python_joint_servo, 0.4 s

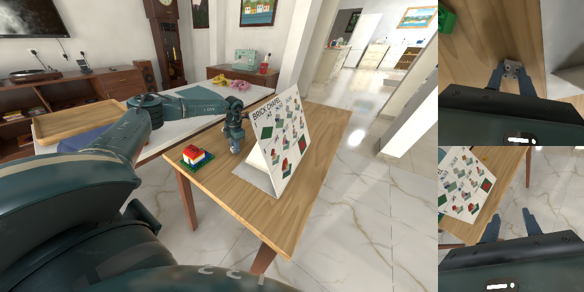R joints 90 66 -46 106 -87 84 12, 493 -283 1117, 66 38 -65, 50 -87 -1, 45. L joints 89 48 -97 73 -87 77 -5, 565 329 779, 8 -6 -100, -49 -87 1, 31. Torso joints 258. Base. Head 38 37. Camera 97 54 1200, 62 49 -61, 62 -79 0
right.servo_j([1.565, 1.151, -0.795, 1.850, -1.518, 1.458, 0.210])
right.gripper.move(0.045)
left.servo_j([1.549, 0.843, -1.691, 1.276, -1.526, 1.342, -0.088])
left.gripper.move(0.031)
torso.move(0.258)
base.move(0.000, 0.000, 0.000)
head.move(0.667, 0.651)

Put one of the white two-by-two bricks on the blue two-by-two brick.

left.servo_j([1.580, 0.851, -1.682, 1.287, -1.517, 1.379, -0.085])
left.gripper.move(0.018)
head.move(0.666, 0.651)
